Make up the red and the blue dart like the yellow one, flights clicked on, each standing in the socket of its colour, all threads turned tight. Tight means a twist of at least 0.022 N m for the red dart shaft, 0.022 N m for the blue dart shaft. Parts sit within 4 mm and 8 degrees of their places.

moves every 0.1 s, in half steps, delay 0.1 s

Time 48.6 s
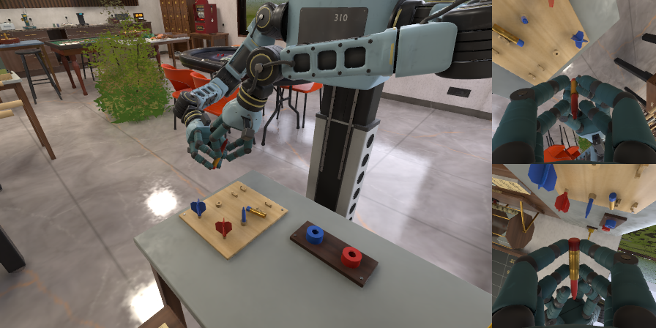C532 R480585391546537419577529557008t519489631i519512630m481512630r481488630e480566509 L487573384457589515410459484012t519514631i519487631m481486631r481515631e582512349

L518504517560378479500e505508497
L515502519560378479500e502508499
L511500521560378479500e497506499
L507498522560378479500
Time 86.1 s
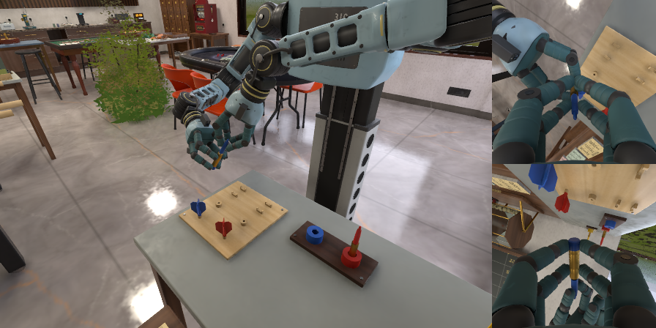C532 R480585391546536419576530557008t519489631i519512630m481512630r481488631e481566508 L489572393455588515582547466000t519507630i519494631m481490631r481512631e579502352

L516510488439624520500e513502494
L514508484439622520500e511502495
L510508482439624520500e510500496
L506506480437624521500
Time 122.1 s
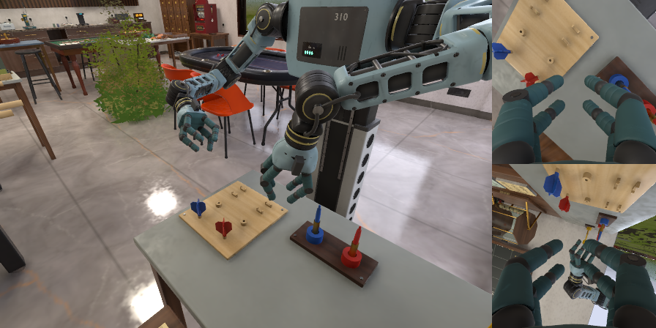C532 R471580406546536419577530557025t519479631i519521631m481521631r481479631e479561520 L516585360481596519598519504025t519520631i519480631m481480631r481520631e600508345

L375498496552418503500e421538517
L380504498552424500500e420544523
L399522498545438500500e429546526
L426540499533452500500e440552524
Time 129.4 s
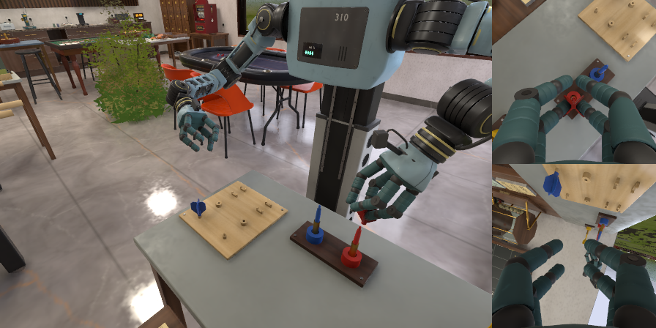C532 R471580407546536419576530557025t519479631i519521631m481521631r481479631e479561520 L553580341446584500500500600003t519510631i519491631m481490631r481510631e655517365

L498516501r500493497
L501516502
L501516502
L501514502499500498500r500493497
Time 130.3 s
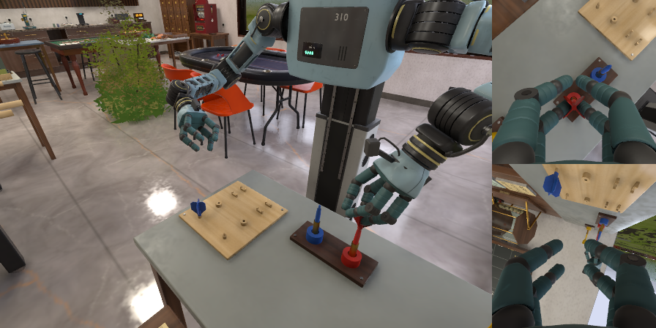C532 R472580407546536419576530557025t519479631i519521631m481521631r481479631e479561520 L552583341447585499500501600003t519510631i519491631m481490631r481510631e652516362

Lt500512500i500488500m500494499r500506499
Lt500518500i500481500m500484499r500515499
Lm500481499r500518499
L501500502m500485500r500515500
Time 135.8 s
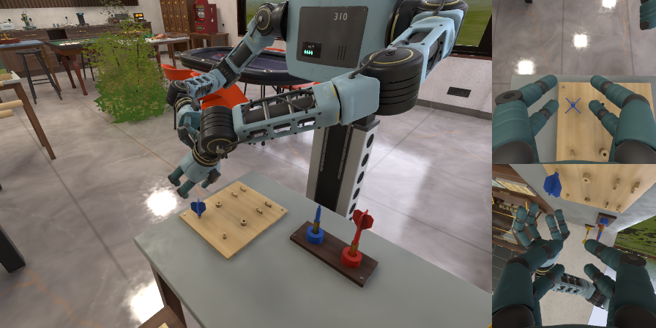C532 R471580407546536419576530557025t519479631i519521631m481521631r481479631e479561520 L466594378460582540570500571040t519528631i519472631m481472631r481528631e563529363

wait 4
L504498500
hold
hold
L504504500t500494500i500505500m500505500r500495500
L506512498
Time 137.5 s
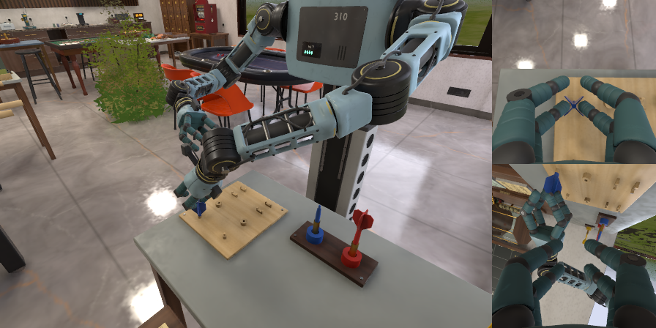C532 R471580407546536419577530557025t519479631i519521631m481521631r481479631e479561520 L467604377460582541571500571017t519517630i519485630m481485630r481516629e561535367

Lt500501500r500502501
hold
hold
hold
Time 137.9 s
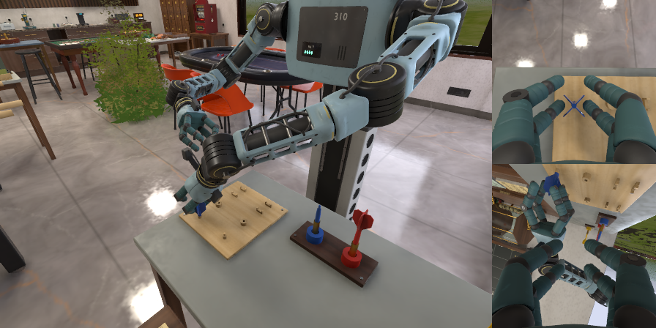C532 R471580407546536419577530557025t519479631i519521631m481521631r481479631e479561520 L467606377460582540570500571023t519520631i519480631m481480631r481520631e561536368

hold
hold
hold
hold
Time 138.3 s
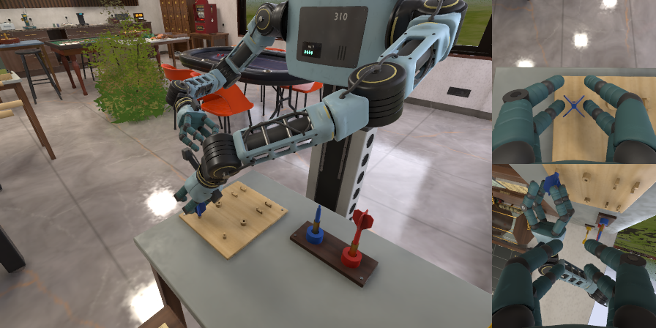C532 R471580407546536419577530557025t519479631i519521631m481521631r481479631e479561520 L467606377460582540570500571024t519520631i519480631m481480631r481520631e561536368

hold
Lt500497500i500502500m500502500r500498500
Lt500495500i500504500m500504500r500495500
Lt500495500i500504500m500504500r500495500
Lt500495500i500504500m500504500r500495500
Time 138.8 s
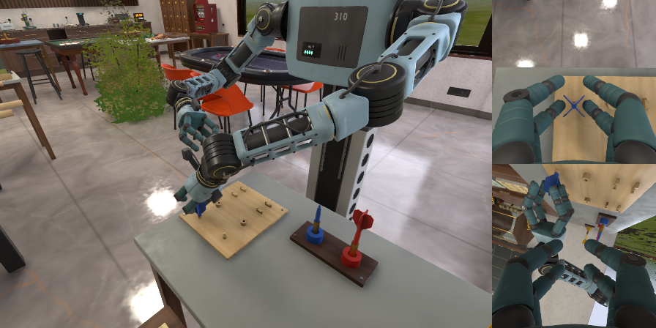C532 R471580407546536419577530557025t519479631i519521631m481521631r481479631e479561520 L467606377460582540570500571020t519517631i519482631m481482631r481519631e561536368

Lt500495500i500504500m500504500r500495500
Lt500495500i500504500m500504500r500495500
Li500504500m500504500r500495500
Lt500499500r500498500
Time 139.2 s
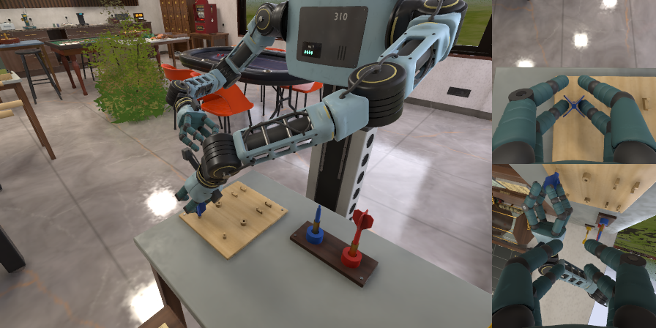C532 R471580407546536419577530557025t519479631i519521631m481521631r481479631e479561520 L467606377460582540570500571010t519512631i519486631m481486631r481514631e561536368

Lt500490496i500513495m500514495r500486494
L504494500t500483491i500524487m500525487r500475486
L504488500t500502500i500499501m500500501r500499500
L504468500t500505502i500497502m500501501
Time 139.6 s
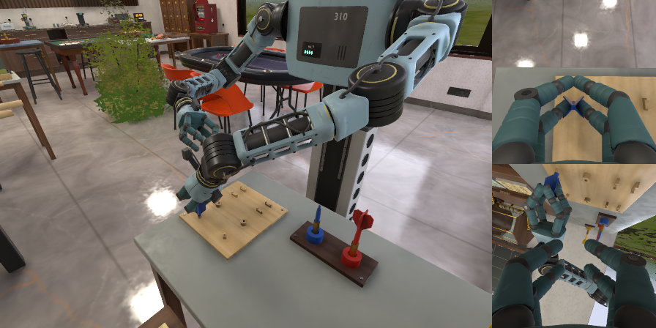C532 R471580407546536419577530557025t519479631i519521631m481521631r481479631e479561520 L467606377460582540570500571000t519506630i519493629m481490631r481509631e561536368

L506448501i500496502m500501501e511470476
L513424499500496500500e525454461
L529408493500490500500i500499501r500499500e543442444
L560412486499478498500m500502499e575434429
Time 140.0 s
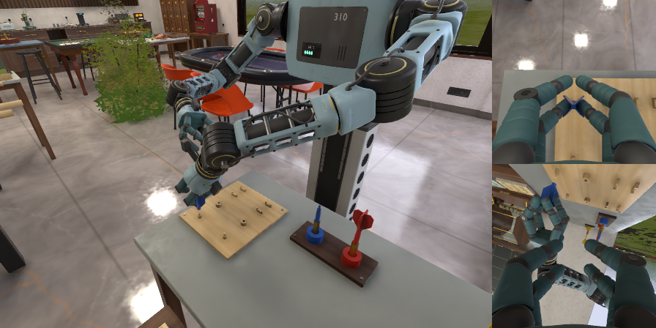C532 R471580407546536419577530557025t519479631i519521631m481521631r481479631e479561520 L467599377459582540570500571003t519510631i519491631m481489632r481511632e563532364

L595426475498466497500m500503499e609432422
L626444470500456496500r500498499e633430425
L642456467500450496500r500497499e644430440
L649464467501446497500m500503499
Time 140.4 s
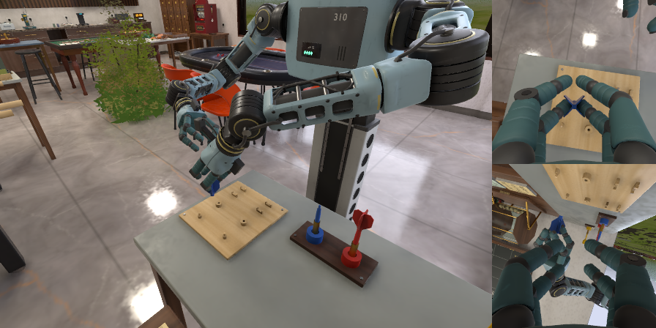C532 R471580407546536419576530557025t519479631i519521631m481521631r481479631e479561520 L480586373454583531557501582004t519510631i519490631m481490632r481511632e579520351

L651466466502446499500
L651466466503446501500r500496499
L651466466502446503500m500503498
L645472467502450503500r500496498
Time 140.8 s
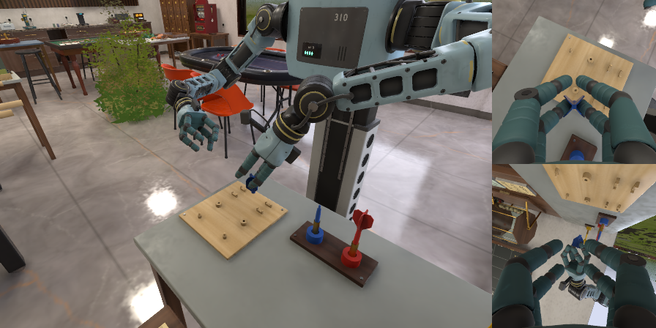C532 R471580407546536419576530557025t519479631i519521631m481521631r481479631e479561520 L501581367448583517532501595004t519510631i519490631m481490632r481511632e606511345

L638482467502458503500r500496498
L627494469501470502500m500504498r500496498
L614506471
L591512476
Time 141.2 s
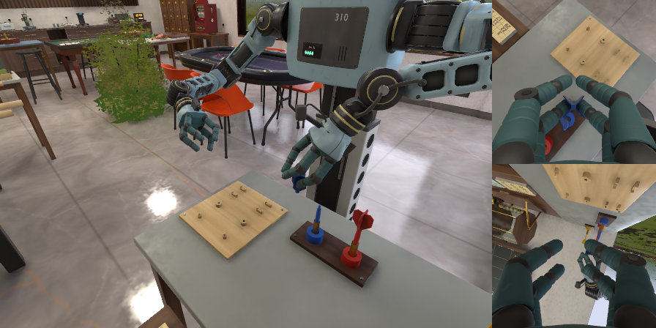C532 R472580407546536419576530557025t519479631i519521631m481521631r481479631e479561520 L525576361442582503505500600004t519510631i519490631m481489631r481510631e633512350

L566514482r500495499
L540510489
Lm500505499r500495498
hold
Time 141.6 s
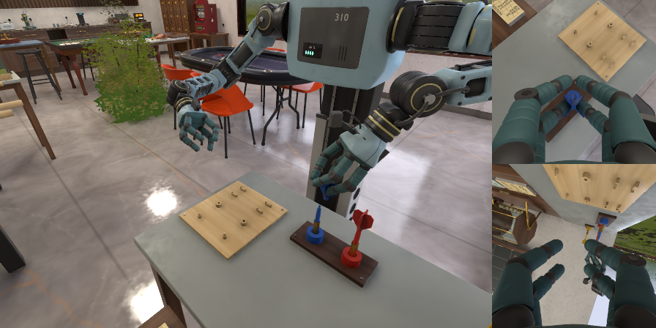C532 R472580407546536419576530557025t519479631i519521631m481521631r481479631e479561520 L540578357442581500500500600004t519510631i519490631m481489631r481510631e647515358

hold
L501498502500498500500
Lm500506498
L501500502
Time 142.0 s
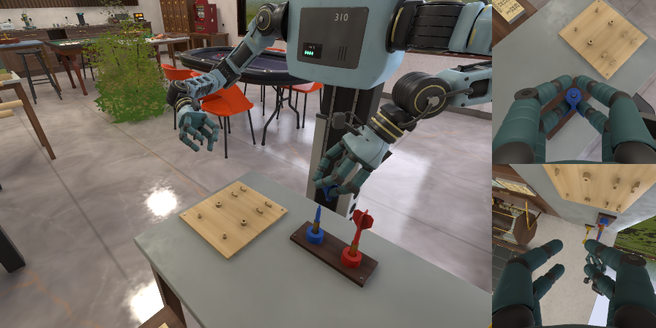C532 R471580407546536419576530557025t519479631i519521631m481521631r481479631e479561520 L541578356443582500500500600004t519510631i519490631m481490632r481510631e647515358

L496502500501500497500
L488506500498500494500r500494498
L479508501499500491500
L475510502498500489500e455488470
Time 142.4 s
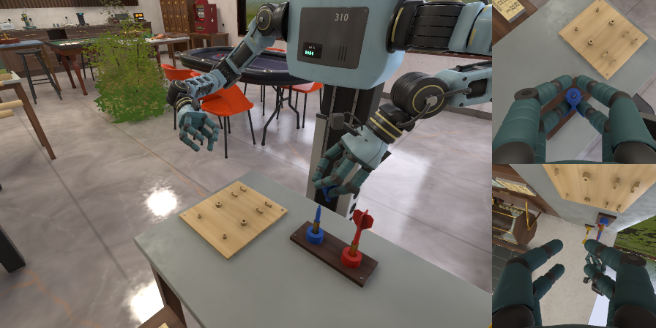C532 R472580407546536419576530557025t519479631i519521631m481521631r481479631e479561520 L541579356443582500499500600004t519510631i519490631m481490631r481511631e646515357

L479510504e460490474
L488512503498500494500m500506497r500493497e472492482
L495512503e482498490
L499512503e490500495
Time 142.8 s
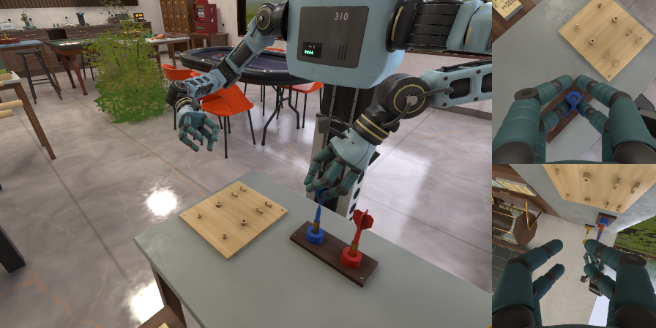C532 R471580407546536419576530557025t519479631i519521631m481521631r481479631e479561520 L537581356448585499499501600004t519510631i519490631m481490631r481510631e639513353

L501514502e492500495
L501516502
L501514502
L500514500
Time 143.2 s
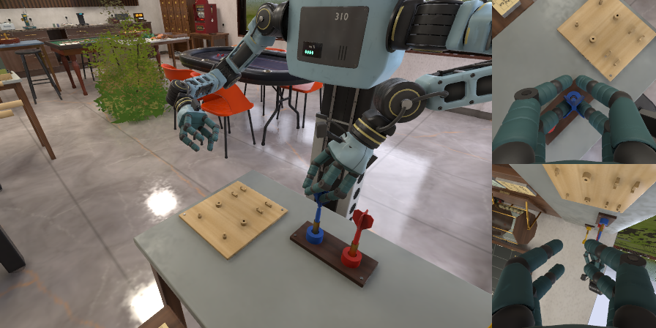C532 R472580407546536419576530557025t519479631i519521631m481521631r481479631e479561520 L537583357448586499499501600004t519510631i519490631m481490631r481510631e638513352

Lm500507498
L502508499
hold
hold
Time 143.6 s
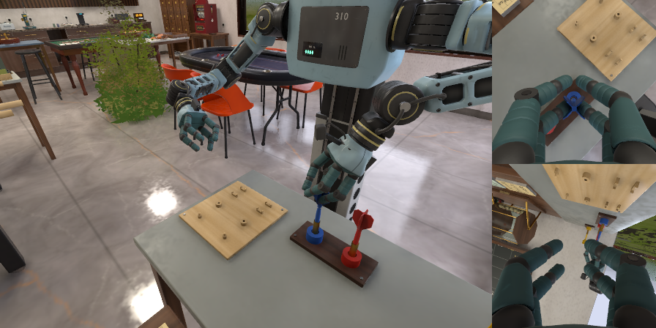C532 R472580407546536419576530557025t519479631i519521631m481521631r481479631e479561520 L536584357448586499499501600004t519510631i519490631m481490630r481510631e637513352

Lm500506499
hold
Lt500503500i500498500m500504499r500496499
Lt500514500i500486500m500490499r500510500
Lt500518500i500482500m500483499r500517500
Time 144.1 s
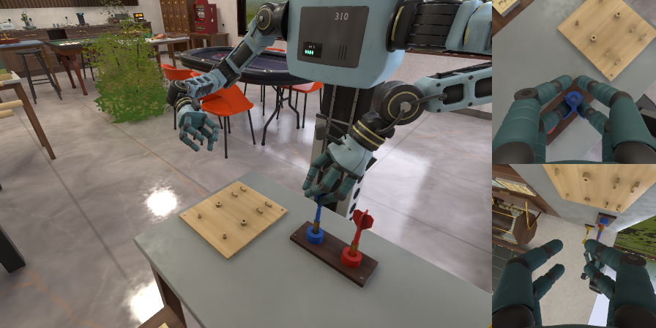C532 R471580407546536419576530557025t519479631i519521631m481521631r481479631e479561520 L537584357449586499499501600004t519510631i519490631m481490631r481510631e638513352

Lm500481499r500519499
Lm500488500r500512500
L502500503500502496500
L499504503500500488500
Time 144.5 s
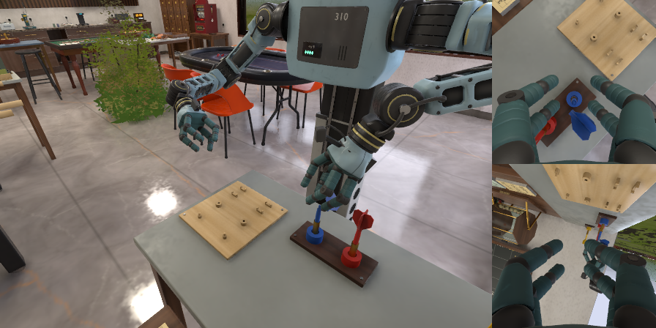C532 R471580406546536419576530557025t519479631i519521631m481521631r481479631e479561520 L536585356448586499499501600038t519528631i519473632m481473630r481527630e638513352

L497508502500500474500
L493514500500500460500
L493516500503500448500
L491518501501500442500
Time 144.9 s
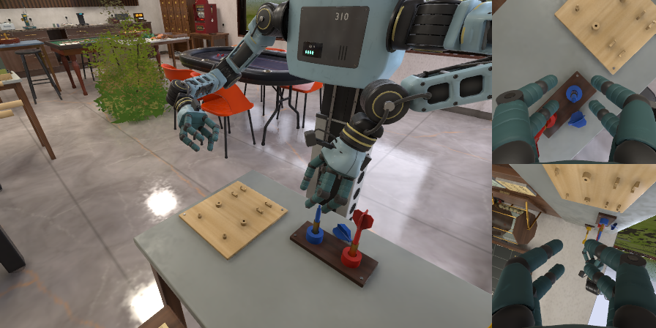C532 R472580407546536419576530557025t519479631i519521631m481521631r481479631e479561520 L536587356463593499500501600040t519528631i519472631m481472631r481528631e631512349

L494522502501500445500
L495526503500500451500
L499536503501500464500e417498493
L504546502501500478500e444508498
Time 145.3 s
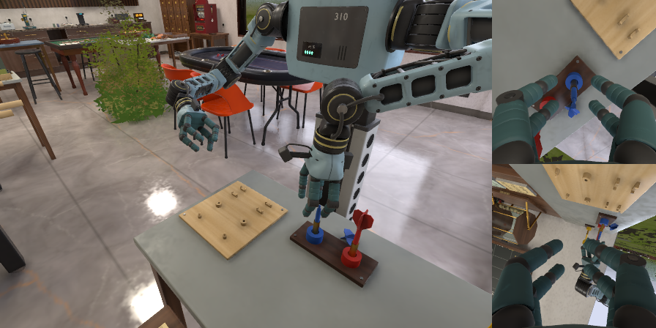C532 R471580407546536419577530557025t519479631i519521631m481521631r481479631e479561520 L536591356493600500500500600040t519528631i519472631m481472631r481528631e612509345

L507554503e468516499
L508554502e481520500
L506548501
L506544501
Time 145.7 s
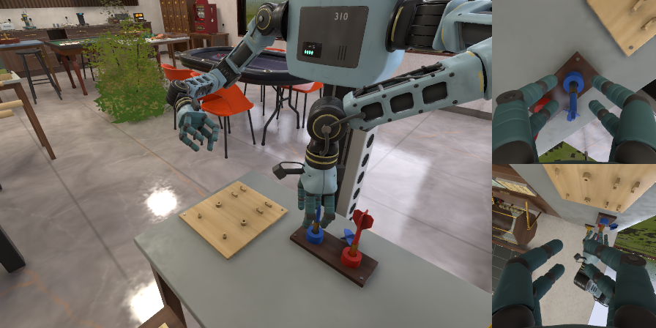C532 R471580407546536419576530557025t519479631i519521631m481521631r481479631e479561520 L536600356500600500500500600040t519528631i519472631m481472631r481528631e605511345

L503536501
L503532501
L501526502
L501520502
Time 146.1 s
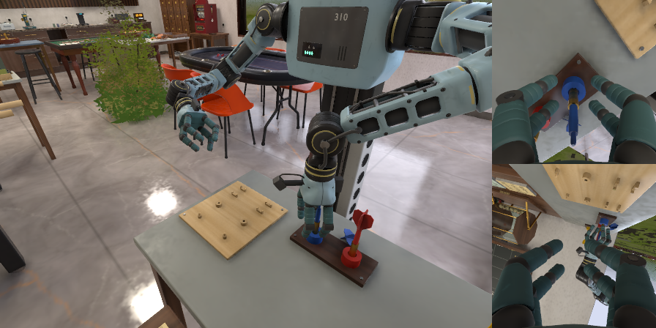C532 R471580407546536419576530557025t519479631i519521631m481521631r481479631e479561520 L537606356500600500500500600040t519528631i519472631m481472631r481528631e603514345

L501512502
hold
hold
hold
L503480501t500499500i500503499m500501500r500499500
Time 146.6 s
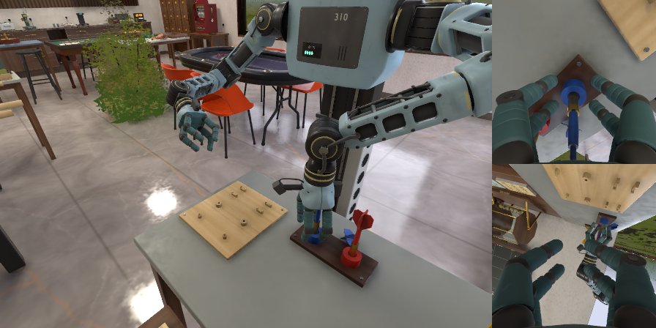C532 R471580407546536419576530557025t519479631i519521631m481521631r481479631e479561520 L537609356500600500500500600040t519528631i519472631m481472631r481528631e602516345

L503458501t500492498i500514497m500512498r500488498
L503420501500502500500t500498500i500501500m500502501r500498501
L504396502500506500500t500490497i500514496m500514496r500485496e524454501
L511394502500524500500t500502501i500495501m500496501r500504501
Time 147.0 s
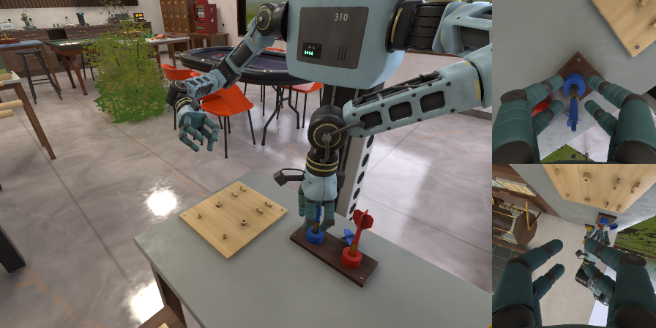C532 R471580407546536419576530557025t519479631i519521631m481521631r481479631e479561520 L537600356500600500501500600030t519524630i519479630m481477630r481523631e605513345

L519412504500546500500t500503501
L532442506501576497500
L539468506501598497500
L545484507501610497500e538496504
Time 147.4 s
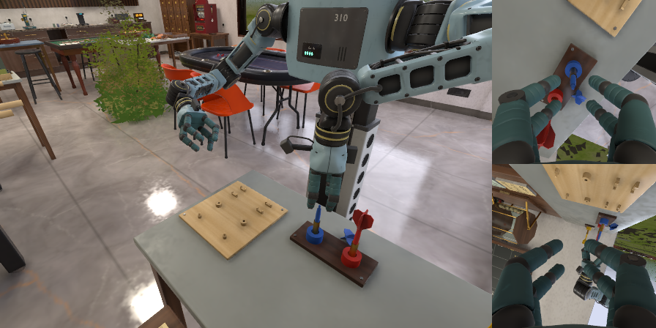C532 R471580407546536419576530557025t519479631i519521631m481521631r481479631e479561520 L540587357500600500530500595034t519526631i519475631m481475631r481525631e611507345

L548492508502614499500e539496506
L548494508502616499500
L548494508502618499500
L548494508500618500500
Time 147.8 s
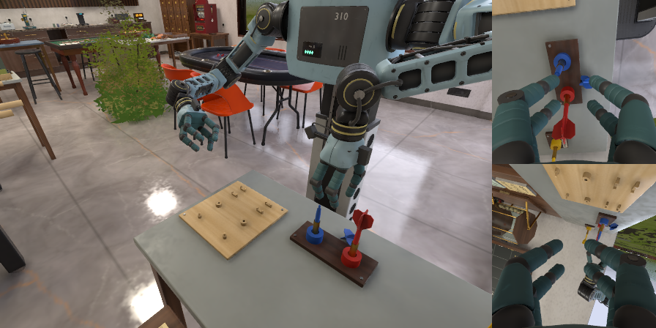C532 R471580407546536419576530557025t519479631i519521631m481521631r481479631e479561520 L548585358500600501583499556035t519526631i519475631m481474631r481526631e619506346

L549494507500618500500
L549494507502616499500
L546494506502616499500e547502515
L546494506502616499500e541502517
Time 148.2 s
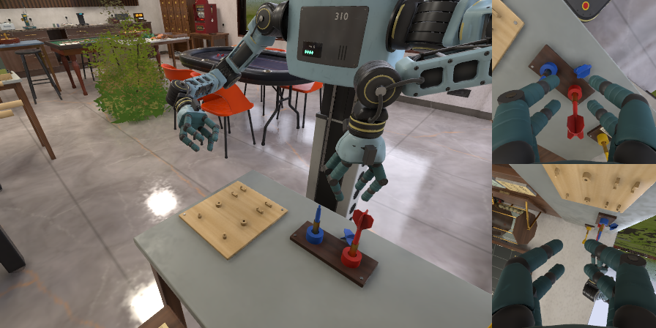C532 R471580407546536419576530557025t519479631i519521631m481521631r481479631e479561520 L556584359500600501600500491035t519526631i519475631m481474631r481526631e628508348

L546494509502616499500
L545500507502612499500
L539510506502602499500
L529536501500578500500
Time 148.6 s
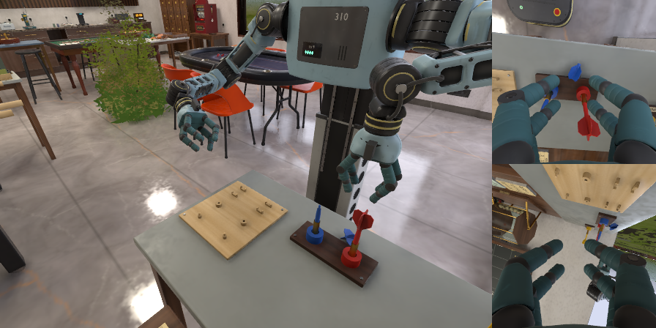C532 R471580407546536419576530557025t519479631i519521631m481521631r481479631e479561520 L563584360501600501573500431035t519526631i519475631m481474631r481526631e636509351

L515562498500552500500
L504586495500528500500
L496594493
Re498500497 L494582494e467524485
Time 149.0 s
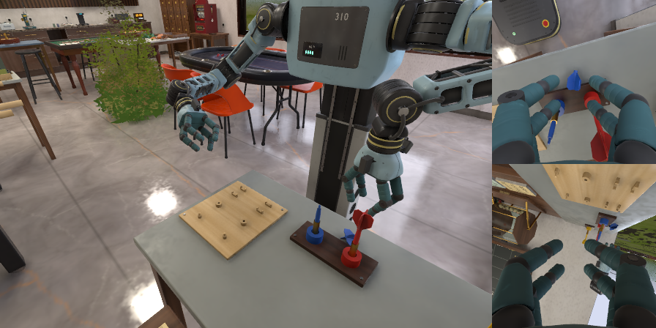C532 R472580407546536419576530557025t519479631i519521631m481521631r481479631e479561520 L566594359501600501549500413035t519526631i519475631m481474631r481526631e637512352

L495560496e477524491
L499532498e488516496
L500514500e494510499
hold
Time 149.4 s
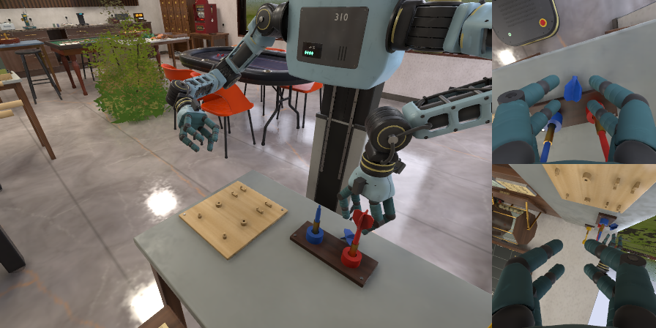C532 R471580407546536419576530557025t519479631i519521631m481521631r481479631e479561520 L565604358502600501548500412035t519526631i519475631m481474631r481526631e633515350

hold
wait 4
L499498503
hold
hold
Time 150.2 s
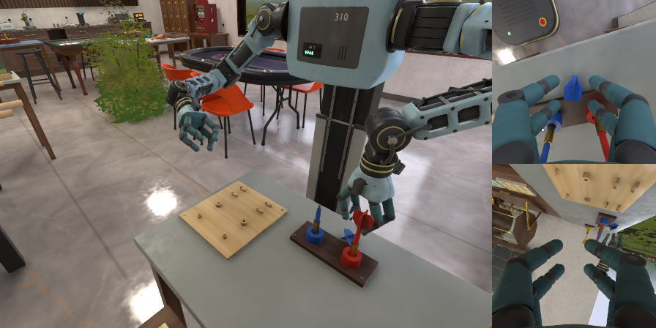C532 R472580407546536419576530557025t519479631i519521631m481521631r481479631e479561520 L565605358501600501548500412035t519526631i519475631m481474631r481526631e632516350

hold
L501504502500504500500
L501512502500508500500
L500524500500512500500
L499532498500516500500
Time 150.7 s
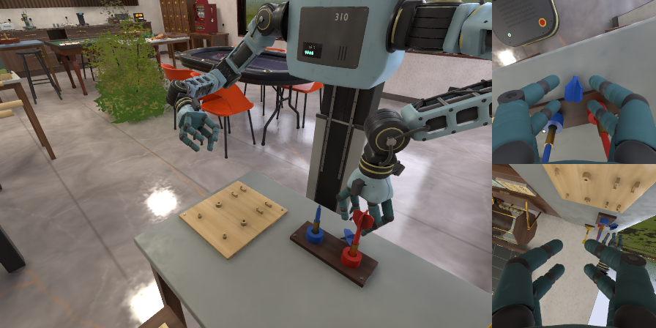C532 R472580407546536419576530557025t519479631i519521631m481521631r481479631e479561520 L565606358501600501546500411035t519526631i519475631m481474631r481526631e632516350

L500536500500514500500
L500534500498512501500
L501530502498506501500
L501526502
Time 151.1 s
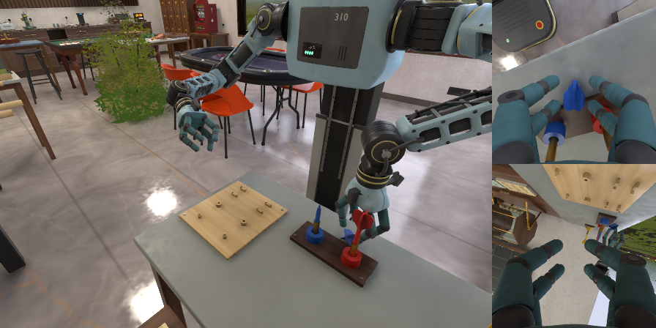C532 R471580407546536419576530557025t519479631i519521631m481521631r481479631e479561520 L564612358501600501539500408035t519526631i519475631m481474631r481526631e629518349

L501520502
L501514502
L501508502
hold
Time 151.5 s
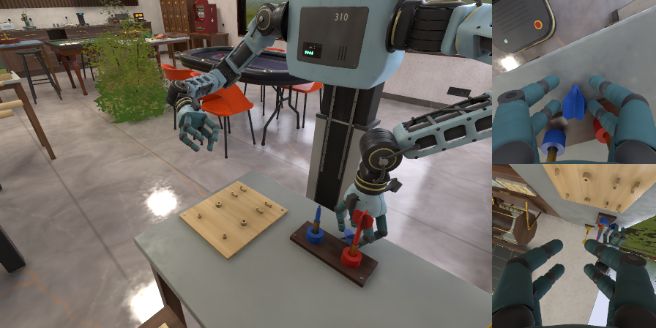C532 R471580407546536419576530557025t519479631i519521631m481521631r481479631e479561520 L564615358501600501538500408035t519526631i519475631m481474631r481526631e628519348

hold
hold
Lt500495500i500505500m500505500r500495500
hold
Lt500495500i500505500r500495500
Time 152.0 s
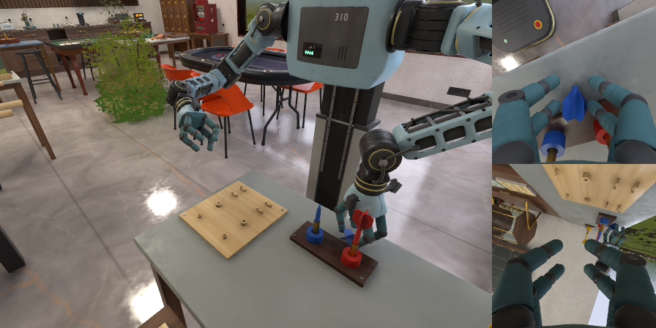C532 R471580407546536419576530557025t519479631i519521631m481521631r481479631e479561520 L564616358501600501538500408034t519525631i519475631m481475631r481525631e627519348

Lt500495500i500505500m500505500r500495500
Lt500495500i500505500m500505500r500495500
Lt500495500i500505500m500505500r500495500
Lt500495500i500505500m500505500r500495500
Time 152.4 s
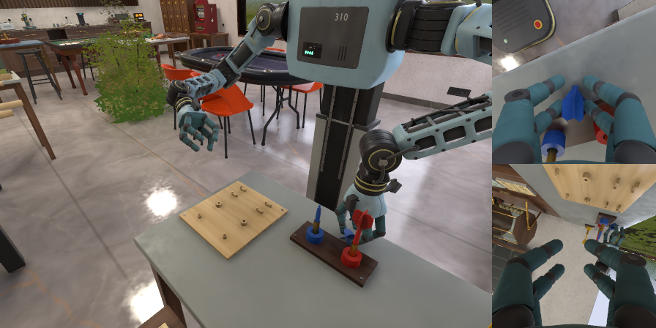C532 R471580407546536419576530557025t519479631i519521631m481521631r481479631e479561520 L564616358501600501538500408021t519518631i519482631m481481631r481519631e627519348

Lt500495500i500505500m500505500r500495500
Lt500495500i500505500m500505500r500495500
Lt500496500i500505500m500505500r500495500
Lt500497498i500504498m500504498r500495498
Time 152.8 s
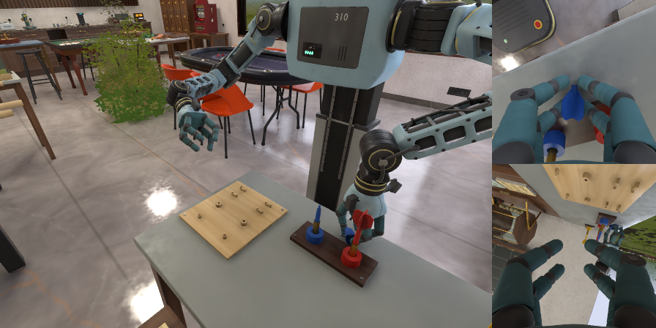C532 R471580407546536419576530557025t519479631i519521631m481521631r481479631e479561520 L564616358501600501538500408007t519511631i519488631m481486631r481514631e627519348

Lt500488494i500518491m500519491r500480490
L501498502t500488494i500519490m500521490r500479489
L500496500t500495498i500509496m500513494r500487494
L500494500t500502501i500498501m500503499r500498499
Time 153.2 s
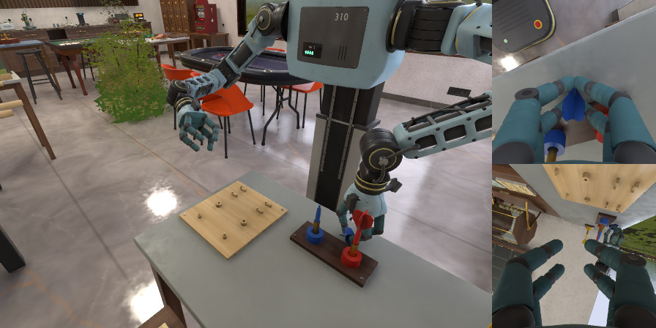C532 R472580407546536419576530557025t519479631i519521631m481521631r481479631e479561520 L564615358501600500538500408000t519506629i519495628m481489630r481510630e628519348

L500488500t500503501i500496501m500502499
L501480502t500503501
L502474503t500496498i500506497m500509496r500490496
L502464503t500490496i500515493m500517492r500483492
